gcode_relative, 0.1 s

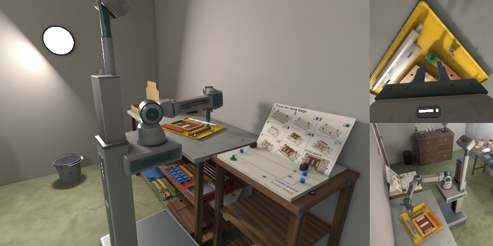R 640 215 77, 0 0 -100, -50 -87 0, 29. Base. Camera -378 -947 522, 54 79 -29, 82 -57 -1

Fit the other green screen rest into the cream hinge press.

G4 P0
